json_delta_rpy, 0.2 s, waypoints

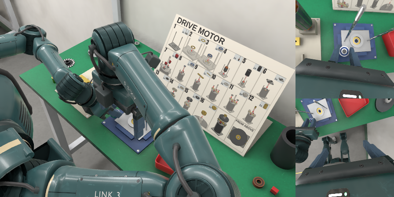R 293 -196 1072, 0 0 -100, 0 -100 0, 110. L 404 -17 861, 56 -13 -82, -22 -98 0, 29. Base. Camera 39 -546 1587, 48 49 -73, 72 -70 0

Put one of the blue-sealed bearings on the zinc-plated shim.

{"right": {"position": {"x": 0.0, "y": 0.1, "z": 0.3}, "rotation": {"roll": 0.1, "pitch": 0.0, "yaw": 0.0}}, "left": {"position": {"x": 14.7, "y": -42.2, "z": -10.0}, "rotation": {"roll": 0.0, "pitch": 0.0, "yaw": 8.0}, "grip": 0.23}, "base": {"forward": -0.1, "left": -0.1, "turn_left": 0.0}}
